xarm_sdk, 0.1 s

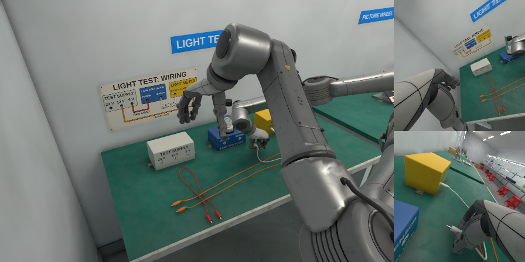R 632 -18 23, 12 -8 -99, -55 -83 0, 0, tips 18 40 121, 19 62 123, 7 49 67, -11 47 59. L 448 505 453, 0 0 -100, -100 0 0, 104, tips 9 10 133, 25 -112 135, 7 -113 135, -11 -113 131. Base. Camera 45 898 777, 64 -57 -52, -68 -73 -4
right.set_servo_cartesian([631.9, -18.0, 23.2, 179.9, -8.0, -33.4])
right.set_gripper_position(0)
right.move_thumb(18.0, 39.6, 121.2)
right.move_index(18.9, 62.2, 122.6)
right.move_middle(6.8, 48.6, 67.0)
right.move_ring(-10.8, 47.2, 59.2)
left.set_servo_cartesian([447.8, 505.3, 452.6, 179.9, -0.1, -90.0])
left.set_gripper_position(850)
left.move_thumb(8.8, 9.9, 133.1)
left.move_index(24.9, -112.5, 134.8)
left.move_middle(6.5, -112.5, 135.3)
left.move_ring(-11.4, -113.2, 131.3)
base.move(0.0, 0.0, 0.0)

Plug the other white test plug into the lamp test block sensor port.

right.set_servo_cartesian([631.6, -18.9, 23.9, 179.9, -8.0, -33.4])
right.move_thumb(19.1, 48.5, 117.9)
right.move_index(20.5, 52.9, 118.3)
right.move_middle(6.8, 48.6, 67.3)
right.move_ring(-10.8, 47.2, 60.2)
left.set_servo_cartesian([447.6, 505.3, 452.7, 179.9, 0.0, -90.0])
base.move(0.2, -0.1, 0.0)
